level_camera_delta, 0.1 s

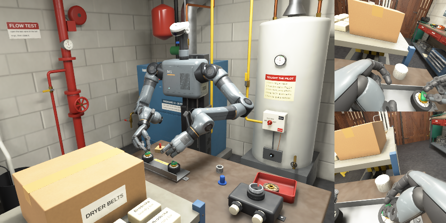R -130 513 1088, 45 69 -57, -83 7 -56, 0, tips 17 37 123, 24 56 125, 6 44 74, -13 40 67. L -28 495 1022, -62 67 42, 49 -9 87, 20, tips 17 -21 108, 26 -71 109, 6 -44 75, -13 -40 66. Camera 1443, -1 28 96, 100 5 0

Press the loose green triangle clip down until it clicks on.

R499501500t500499500i500501500m500500501r500500500 L500500500500500500501t500500500i500500500m500500500r500500500
